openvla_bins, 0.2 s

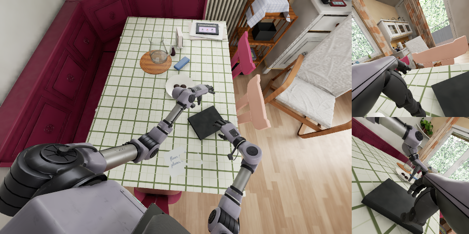R 251 79 738, -19 0 98, -42 -90 -8, 52, tips 15 14 125, 24 80 126, 5 81 126, -14 81 122, -35 81 109. L 196 -125 807, 45 28 85, -74 65 18, 96, tips 15 12 123, 26 -105 124, 5 -106 125, -16 -106 122, -40 -102 103. Base. Head 37 69. Camera 1109, 0 -36 -93

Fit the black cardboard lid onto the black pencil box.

127 133 145 128 128 128 138 128 128 128 128 128 128 128 128 128 128 128 128 128 128 128 131 138 142 128 128 128 255 128 128 128 128 128 128 128 128 128 128 128 128 128 128 128 128 128 128 128 128
